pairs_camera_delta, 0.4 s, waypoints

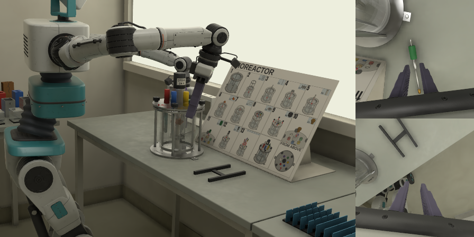R 42 -19 1644, -29 92 27, -17 23 -96, 32. L 13 26 2199, -4 97 24, -81 -17 57, 27. Base. Camera 607, 4 -97 -24

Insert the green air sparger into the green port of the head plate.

R: position x=+0 y=+0 z=+0 rotation rx=+0.0 ry=+0.1 rz=+0.0 | L: position x=-3 y=+39 z=+9 rotation rx=+0.0 ry=-0.9 rz=-0.1 grip=-1 | base forward=+0 left=+0 turn_left=+0.0
